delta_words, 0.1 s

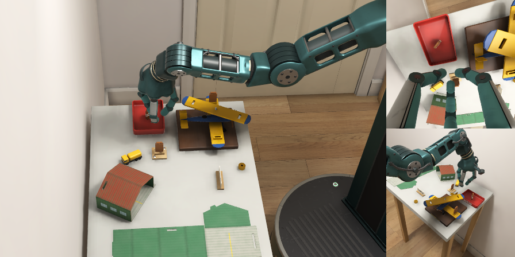R -53 1266 1205, 0 100 -1, 79 0 -62, 21, tips 0 -19 152, 16 9 153, -16 9 152. Base. Camera 1362, 3 74 67, 100 -4 0

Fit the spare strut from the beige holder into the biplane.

R right 15 down 7 near 52 cw 15 open 1t500500500i500500500m500500500
